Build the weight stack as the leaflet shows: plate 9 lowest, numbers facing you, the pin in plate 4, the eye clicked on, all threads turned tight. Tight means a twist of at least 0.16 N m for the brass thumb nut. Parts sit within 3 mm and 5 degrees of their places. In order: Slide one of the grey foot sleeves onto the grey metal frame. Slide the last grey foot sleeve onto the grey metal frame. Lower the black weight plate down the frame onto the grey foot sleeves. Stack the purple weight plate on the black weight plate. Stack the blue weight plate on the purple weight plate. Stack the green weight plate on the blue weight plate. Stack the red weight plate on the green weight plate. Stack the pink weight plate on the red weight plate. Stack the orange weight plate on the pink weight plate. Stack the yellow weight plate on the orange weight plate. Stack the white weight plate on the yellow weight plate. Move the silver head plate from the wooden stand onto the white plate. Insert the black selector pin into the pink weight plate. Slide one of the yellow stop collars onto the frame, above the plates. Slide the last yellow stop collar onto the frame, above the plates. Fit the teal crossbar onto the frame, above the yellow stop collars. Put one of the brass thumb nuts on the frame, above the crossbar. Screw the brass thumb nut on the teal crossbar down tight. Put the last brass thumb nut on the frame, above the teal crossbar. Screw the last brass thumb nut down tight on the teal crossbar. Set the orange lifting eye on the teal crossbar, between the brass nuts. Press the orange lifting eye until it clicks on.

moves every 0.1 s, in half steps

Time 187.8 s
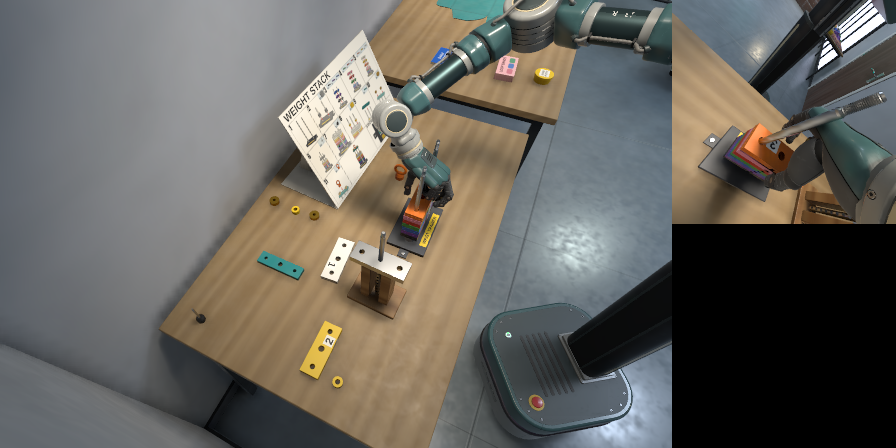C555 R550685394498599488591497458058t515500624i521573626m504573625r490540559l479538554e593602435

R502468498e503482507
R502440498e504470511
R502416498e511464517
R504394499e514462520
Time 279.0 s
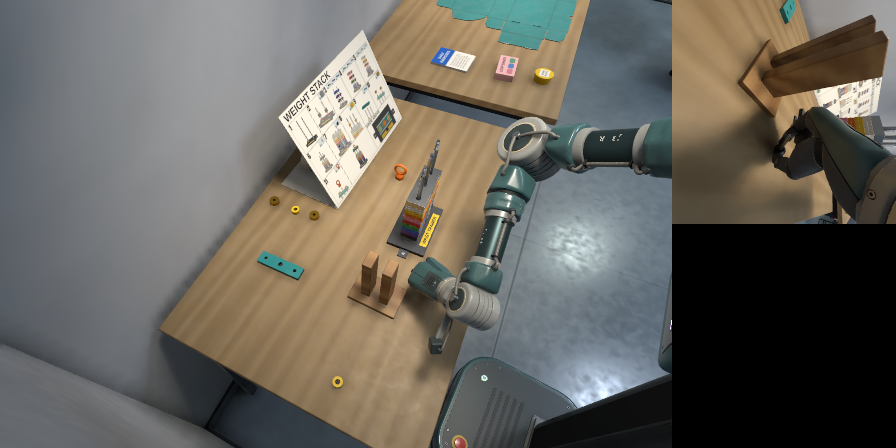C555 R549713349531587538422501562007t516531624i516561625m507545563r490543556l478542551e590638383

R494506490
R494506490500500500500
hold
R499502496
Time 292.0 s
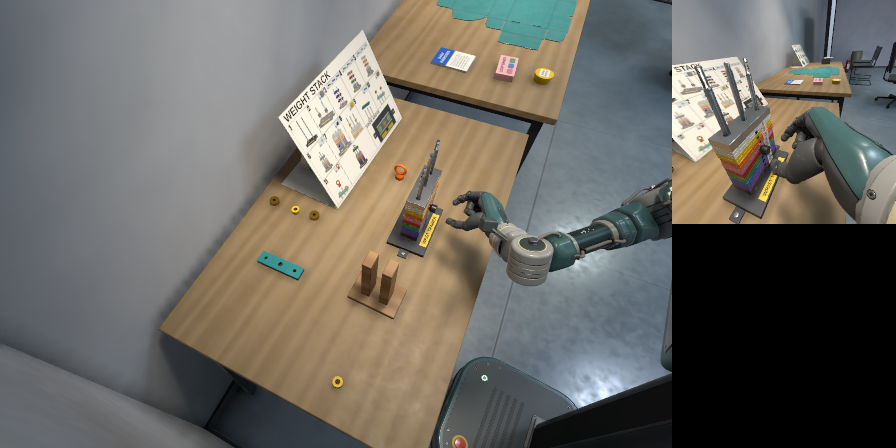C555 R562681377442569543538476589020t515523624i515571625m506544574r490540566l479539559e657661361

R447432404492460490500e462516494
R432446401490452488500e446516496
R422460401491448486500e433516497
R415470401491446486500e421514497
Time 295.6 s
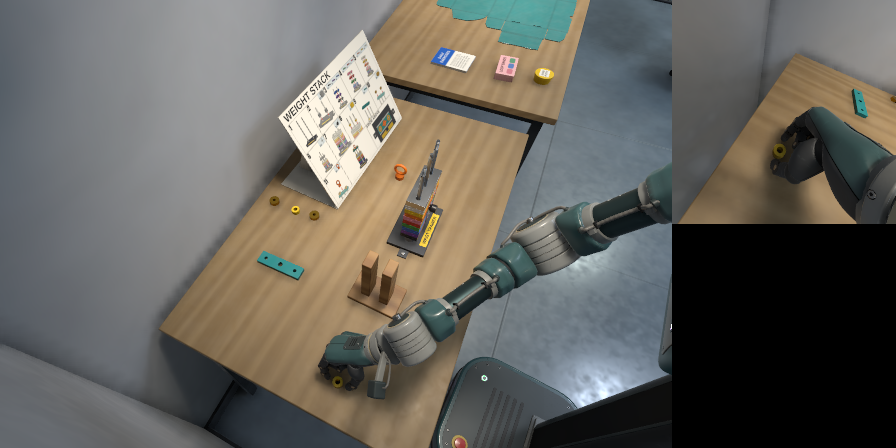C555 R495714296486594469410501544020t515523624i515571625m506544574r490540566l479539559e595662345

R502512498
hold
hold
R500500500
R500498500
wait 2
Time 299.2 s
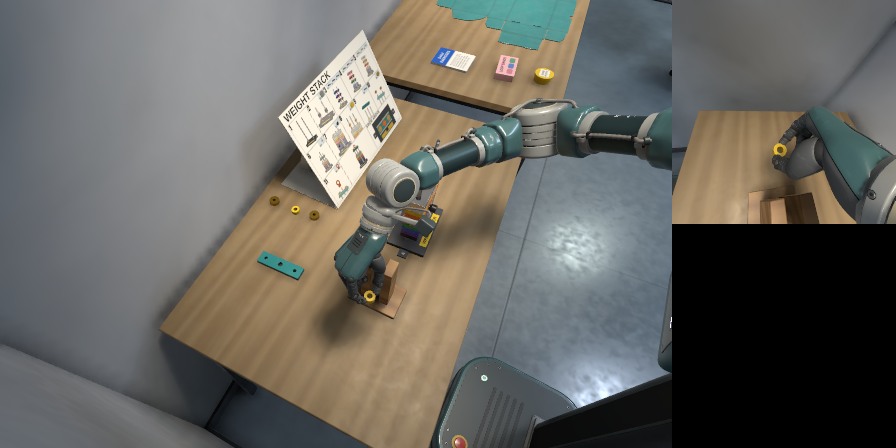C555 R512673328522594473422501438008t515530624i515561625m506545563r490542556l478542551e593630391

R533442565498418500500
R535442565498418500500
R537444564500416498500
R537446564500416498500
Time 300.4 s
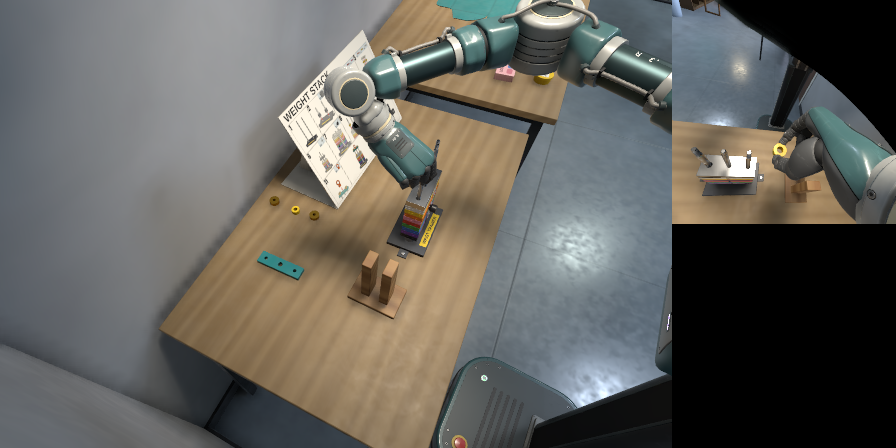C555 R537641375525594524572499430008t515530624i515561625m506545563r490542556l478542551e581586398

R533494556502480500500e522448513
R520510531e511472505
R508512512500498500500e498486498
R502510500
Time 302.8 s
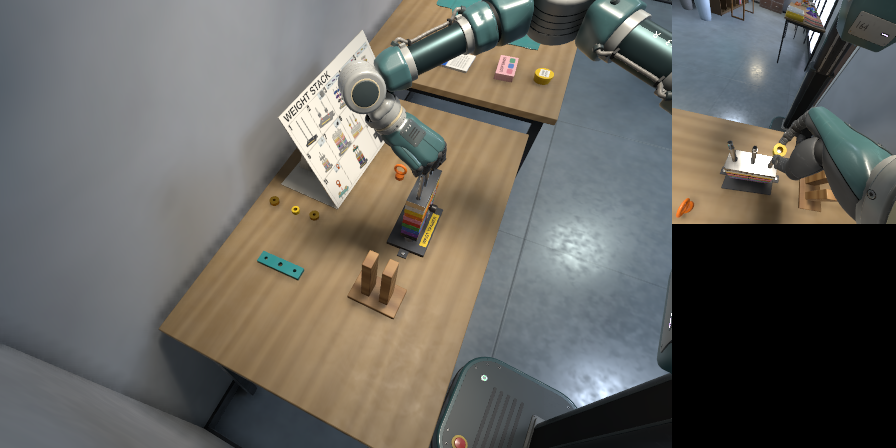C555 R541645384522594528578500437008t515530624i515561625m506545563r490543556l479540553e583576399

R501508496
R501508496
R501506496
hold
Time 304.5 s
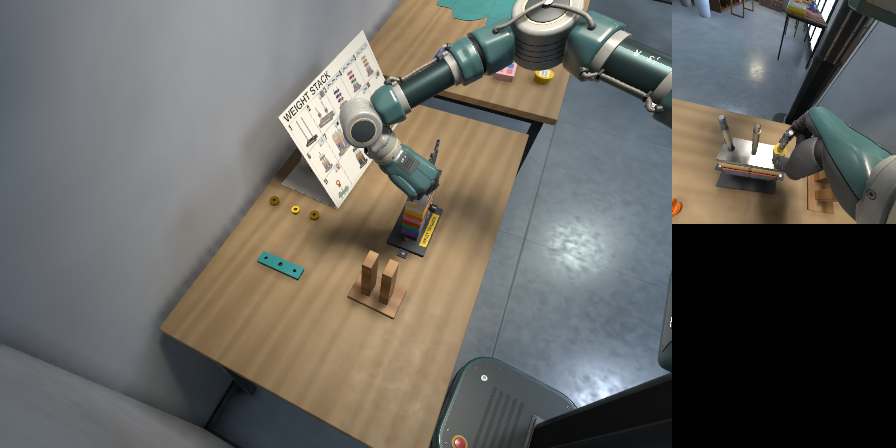C555 R541665384522593528578500437008t515531624i515561625m506545563r490543556l479540553e580586397

R501546496
R501528496
R500510498
hold
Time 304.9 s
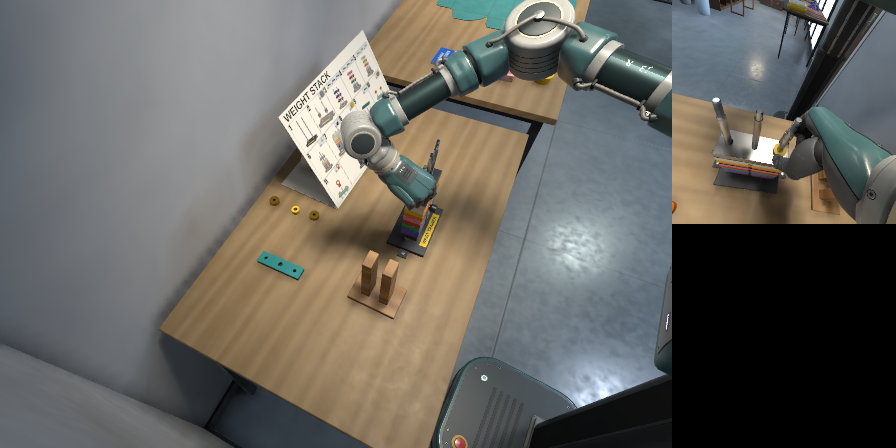C555 R541671384522594528578500437008t515531624i515561625m506545563r490543556l479540553e579590396

hold
Rt500508498i501492498l500499501
Rt500503499i500497499l500500501
Rt500499500i500501500l500501500
Rt500499500i500501500l500501500
Rt500498500i500501500
Rt500497500i500502500
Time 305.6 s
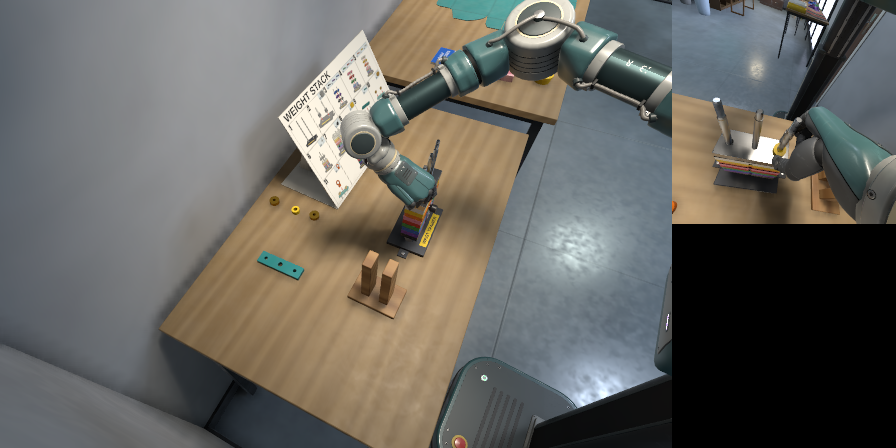C555 R541671384522594528578500437011t515529624i515564626m506545563r490543556l478540553e579590396

R503500497t500494500i500506500m500500502r500499501
Ri500506500m500501504r500500503l501499504
Rm500500505r500499504
Ri500502500m500500506r500497504
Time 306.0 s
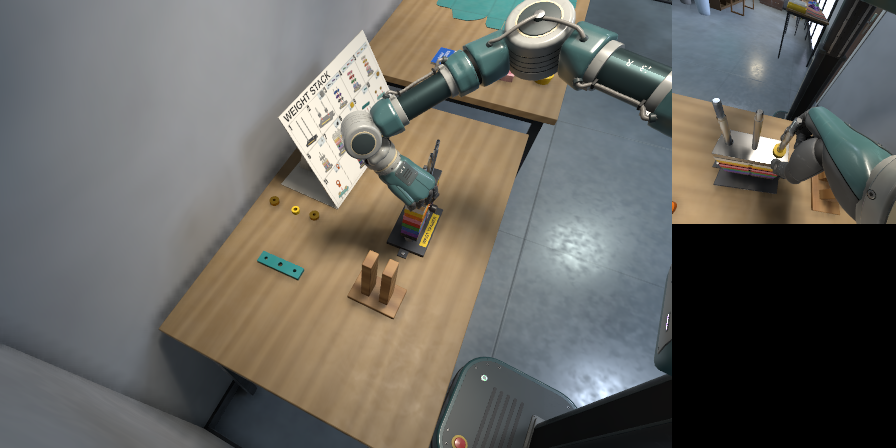C555 R541671384522594528578500437020t515523624i515570626m506545567r490542560l478539556e579590396

Rm500499504r500498504l500500503
Rr500498503l500500502
Rm500500502r500500502
Rm500500502r500500502l501500501
Rl501500501
R500496498m500500502r500500502
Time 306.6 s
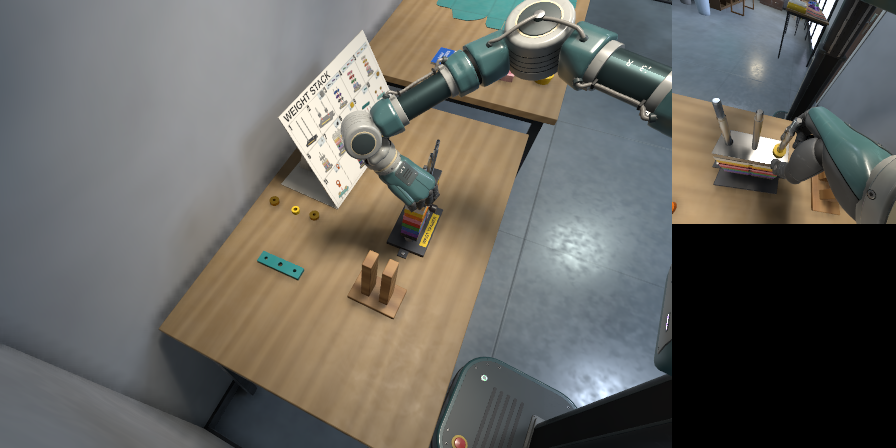C555 R541671384522594528578500437020t515523624i515571626m507544572r490540565l479539559e579590396

R500486498r500501501
R501470496m500499501e498478500
R501444496m500499501
R501422496
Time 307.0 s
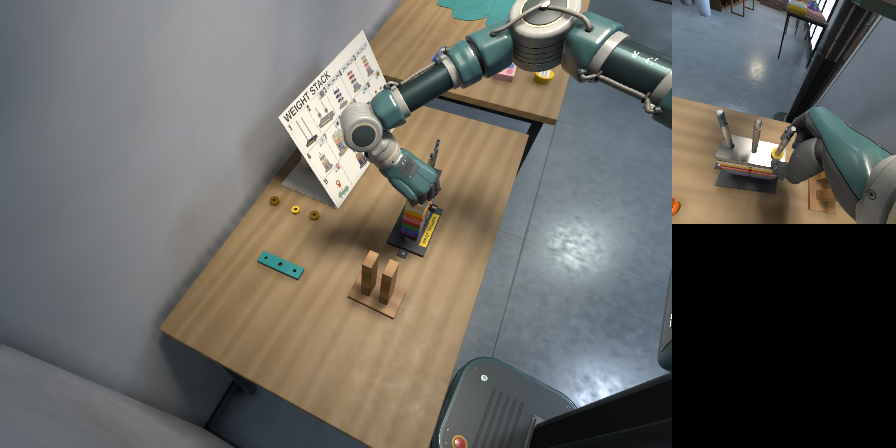C555 R541664384522594528578500437020t515523624i515571626m507544574r490540566l479539559e580585397

R501414496
R500414498e508454502
R500426498
R500442498
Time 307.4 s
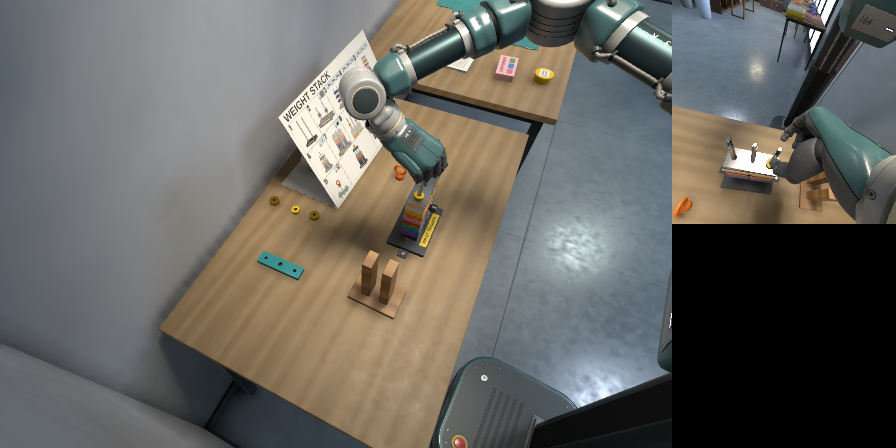C555 R541646384522594528578500437019t515523624i515571626m507543574r490540566l479539559e583576398

R501460496
R501476496
R501490496
hold
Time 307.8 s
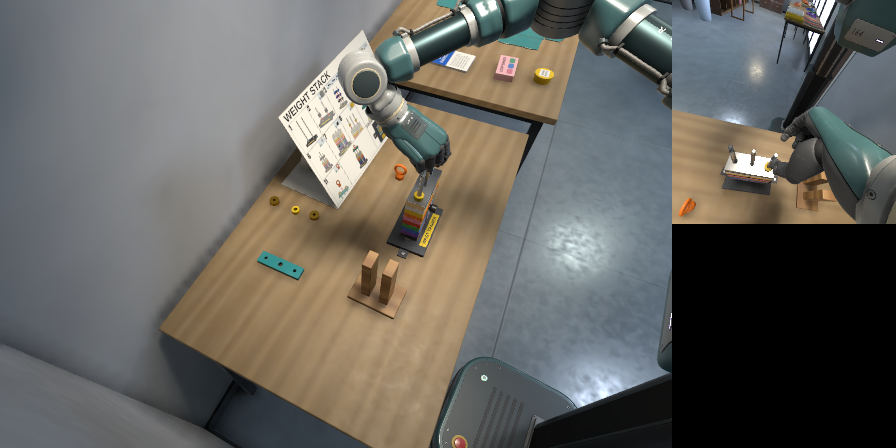C555 R541641384522594528578500437019t515523624i515571626m507543574r490540566l479539559e584573398

hold
B501499501
B503496507
B507491517
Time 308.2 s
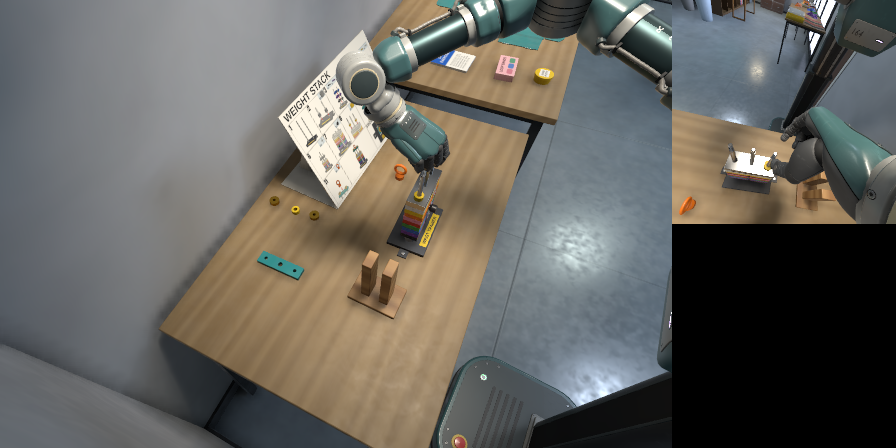C555 R540640384522594528579500438019t515523624i515571626m507543574r490540566l479539559e583573399

R500500500 B513485530
B519479542
B523473552
B527469560
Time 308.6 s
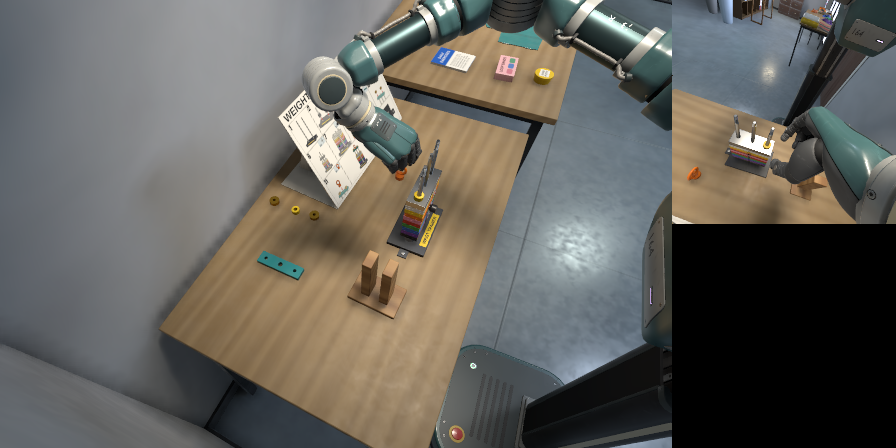C555 R525641385518594530586500449019t515523624i515571626m507543574r490540566l479539559e568573404

B530466567
B533464572
B534463576
B535462577
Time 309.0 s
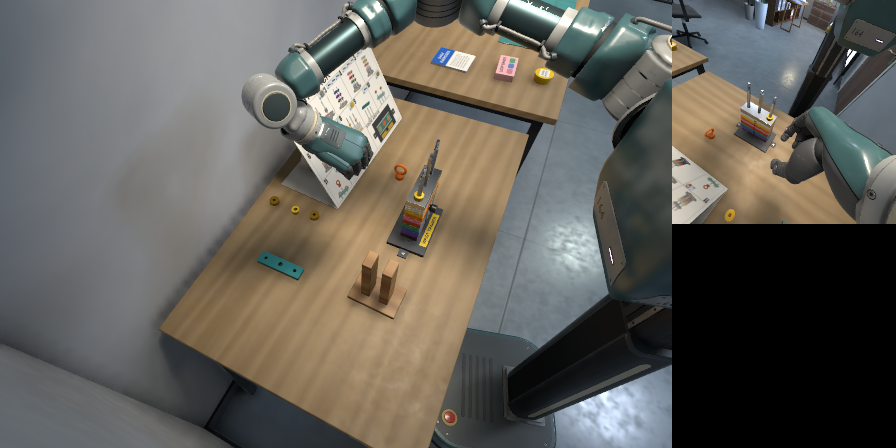C555 R500641382511594534595500470019t515523624i515571626m507543574r490540566l479539559e539573410

B534463575
B533464571
B530467566
B527470560
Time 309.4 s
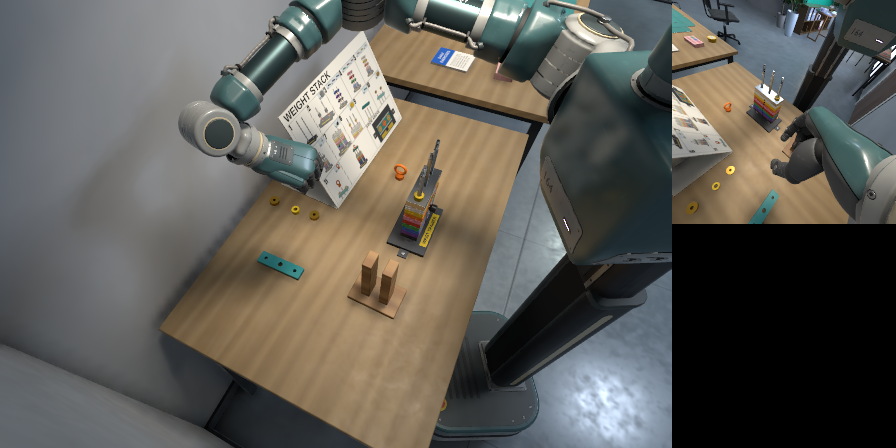C555 R478641374503594535600500490019t515523624i515571626m507543574r490540566l479539559e509573410

B523475551
B518480541
B512485529
B507491517
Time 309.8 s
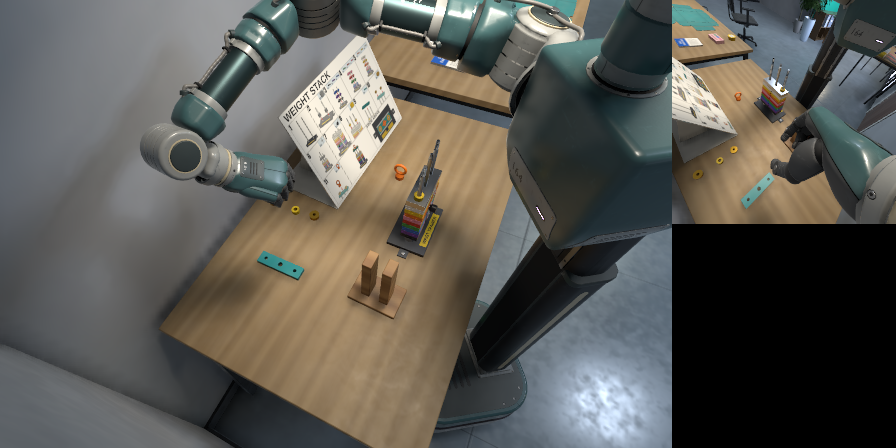C555 R467641367499594535600500502019t515523624i515571626m507543574r490540566l479539559e491573406

hold
hold
R503510505 B500500500
R501526515
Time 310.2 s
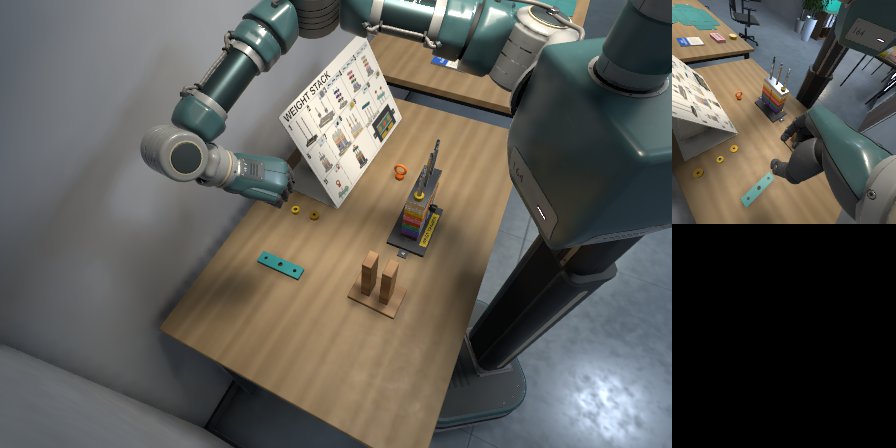C555 R467642368499594535600500502019t515523624i515571626m507543574r490540566l479539559e490573406

R499550531
R498570545500502500500
R502586554500504500500e503540523
R503598560500504500500e505546524
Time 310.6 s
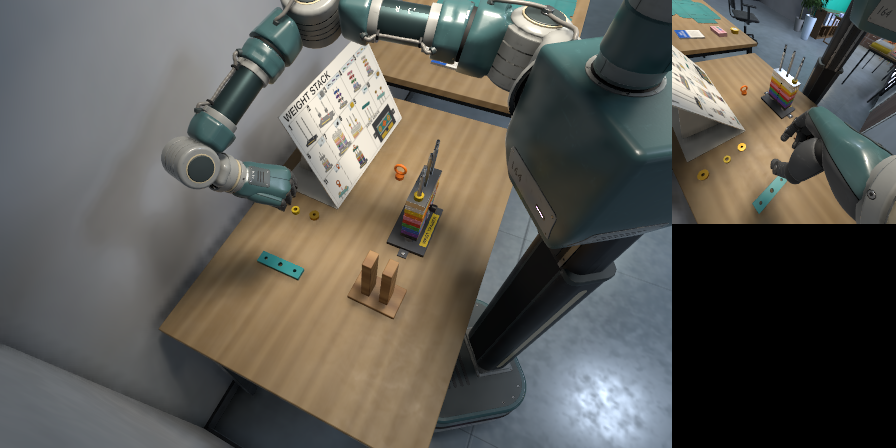C555 R466659378500594535600500500019t515523624i515571626m507543574r490540566l479539559e490581411

R501604562500504500500e505550522
R500604564500504500500e508552518
R501602562e509556514
R501600560500504500500e508560508
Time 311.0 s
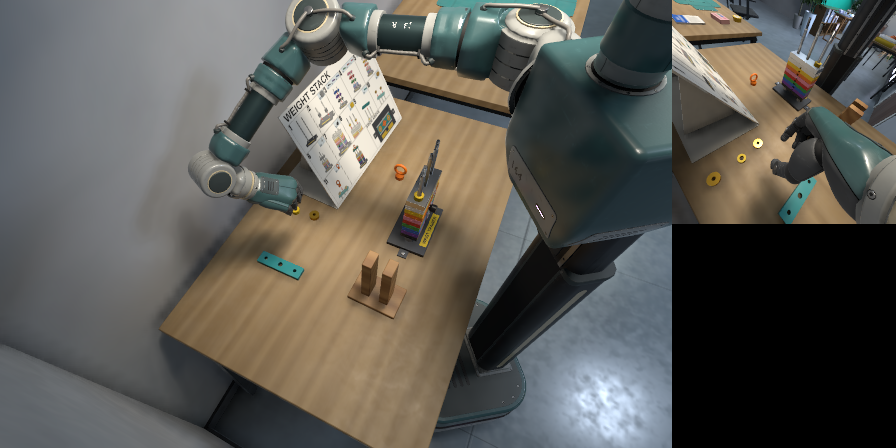C555 R466682392502594535600499498019t515523624i515571626m507543574r490540566l479539559e492592415

R502590556e506554501
R502578548e507544497
R500562535500502502500
R502548527
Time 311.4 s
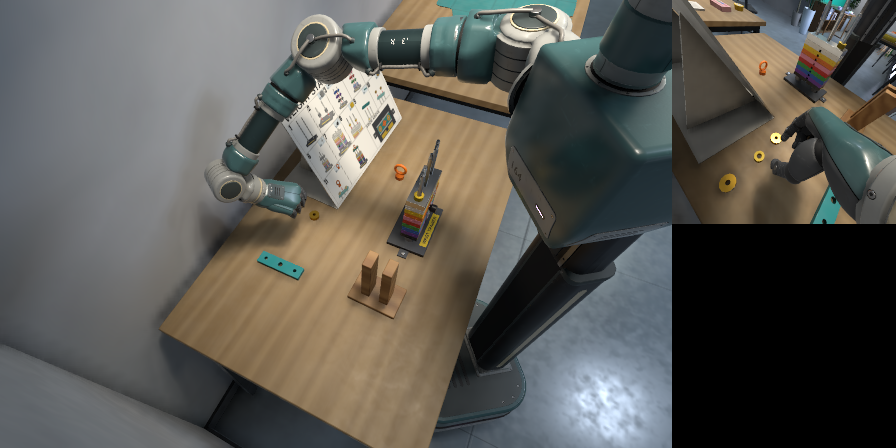C555 R466698402503594535600499495019t515523624i515571626m507543574r490540566l479539559e493602415

R502532517
R502518509
R502506502
R502500500
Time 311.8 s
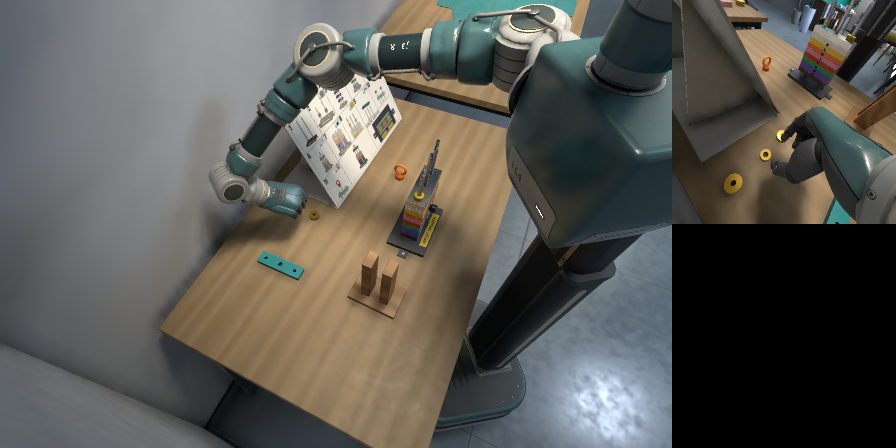C555 R466702405502594535600499495019t515523624i515571626m507543574r490540566l479539559e494606415

hold
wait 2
R503512507
R503528515
R504544519498498500500
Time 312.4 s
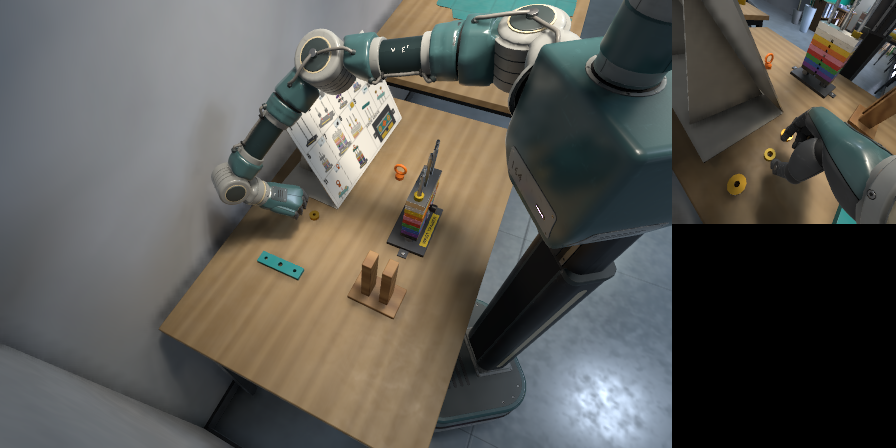C555 R466706407502594535600499495019t515523624i515571626m507543574r490540566l479539559e494608414

R502552519
R504542511
R503526503
R502512498
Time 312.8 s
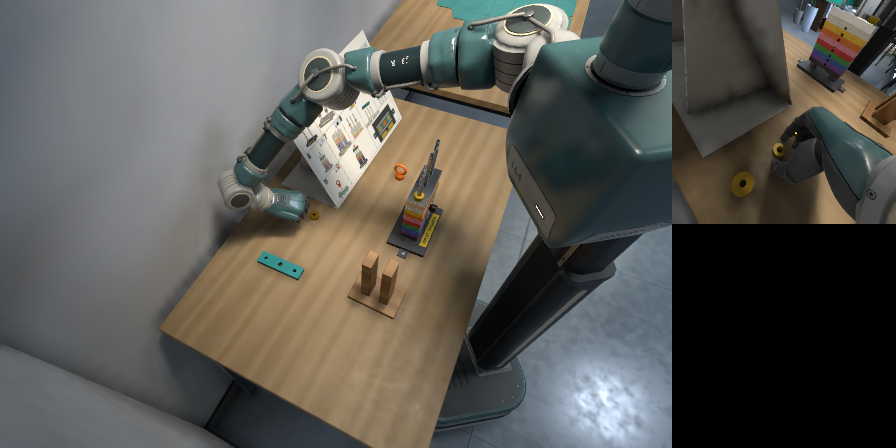C555 R466714409502594534600499496019t515523624i515571626m507543574r490540566l479539559e495615411

hold
hold
Rt500502501i500496500
Rt500504501i500494500
Rt500505500i500494500
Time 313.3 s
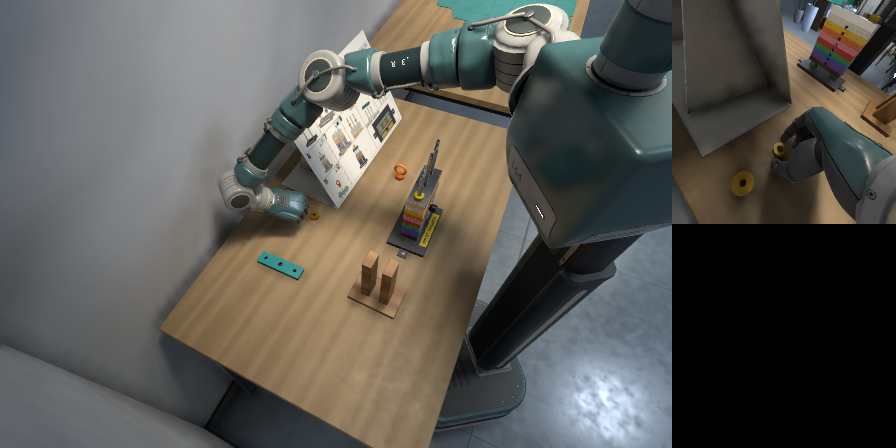C555 R466714409502594534600499496017t515524625i515568626m507543574r490540566l479539559e495616411

Rt500507500i500494500
Rt499506500i500494500
Rt499505500i500494500
Rt499503499i500497499
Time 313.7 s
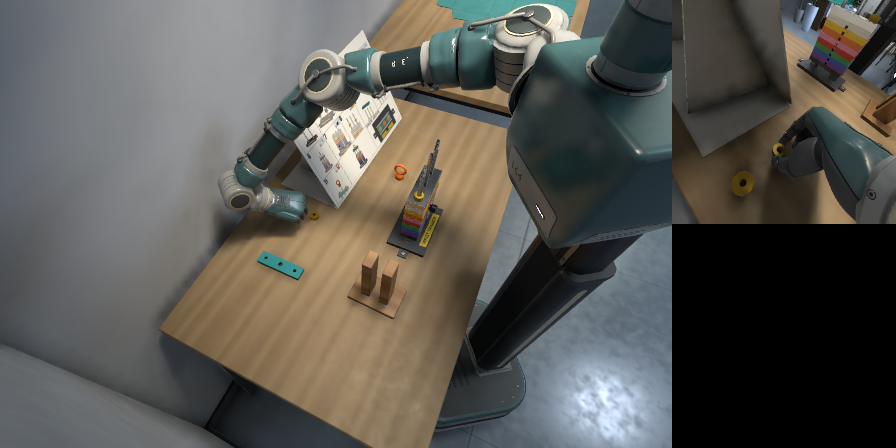C555 R466714409502594534600499496009t515529625i515562626m507543574r490540566l479539559e495616411

Rt500507498i501494498m500500499
Rt501511496i502490496m500500497r500500497l500500498
Rt501514496i502488496
Rt500509498i501492498m500500497r500500497l501500497
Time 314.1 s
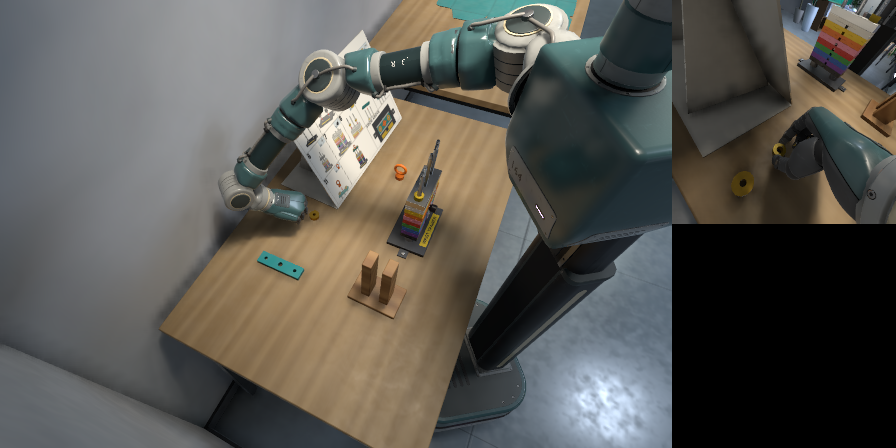C555 R466715409502594534600499496007t515530624i516561625m507544572r490540563l479539558e495616411

Rt500506499i500495499m500500497r500500497
Rm500500497l501501498
Ri501494498m500500497r500501498l500501498
hold
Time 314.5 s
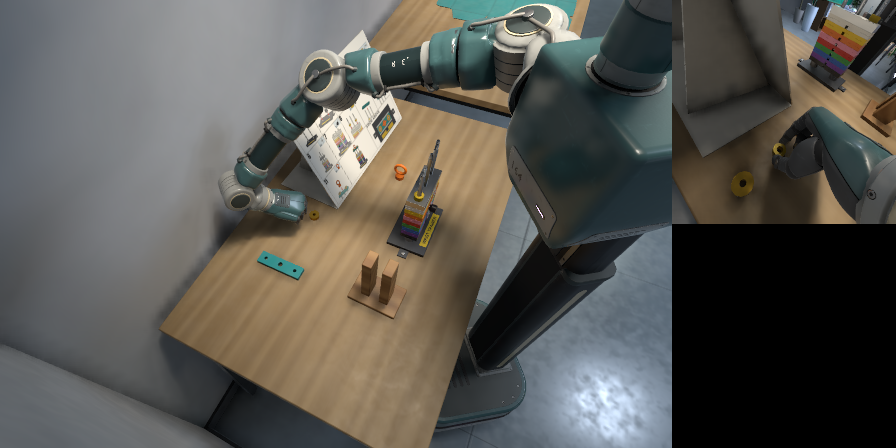C555 R466714409502594534600499496008t515530625i515561626m507544568r490540561l479540555e495616411

R502496498
R502484498
R504468499
R511438498
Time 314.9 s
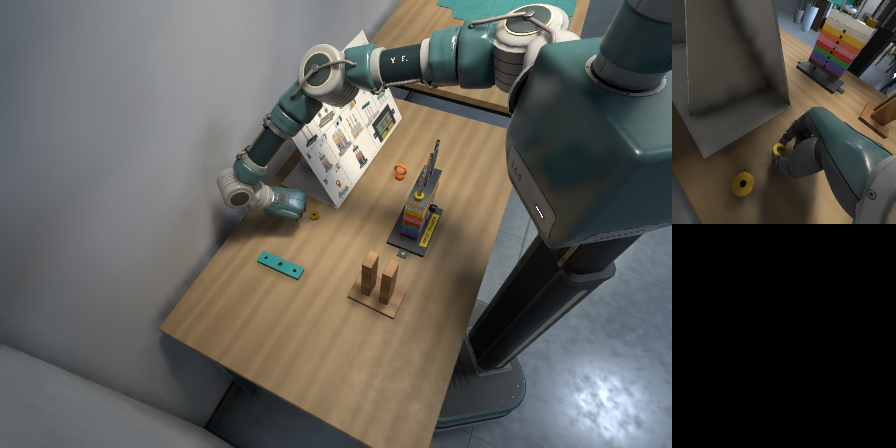C555 R466711409502594534600499496008t515530625i515561625m507544567r490541560l479540554e495613413

R519412496
R538394494t501507498
R557390492500502498500t501508498i501493498m500500499r500501499l500500499
R563396492500506498500t501509498i501491498m500501498r500501498l500501498
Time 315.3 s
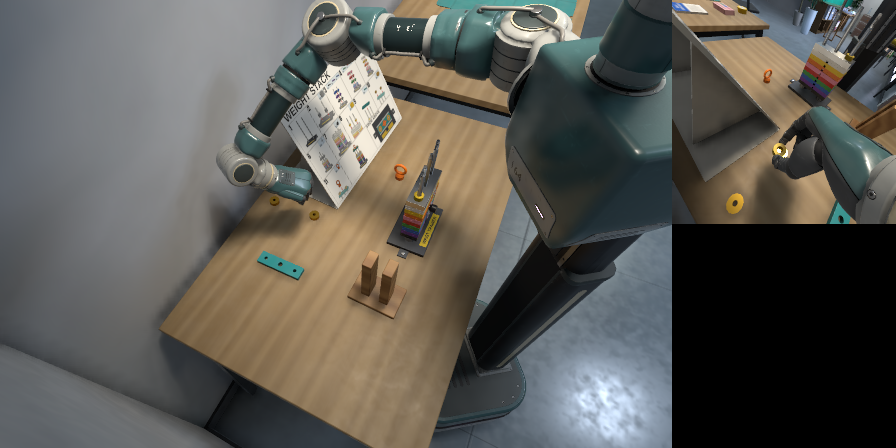C555 R474690408502594534600499496008t515530625i515561625m507544567r490541560l479540554e499598428

R561408491500516498500t501510497i501490497m500500497r500501498e533450556
R551426491500538498500t502511497i502489497m500500497r500501498l500501498e536462551
R541442493500560498500t502512497i502488496m500501498r499501498e539478547
R534452495500572498500e546486551
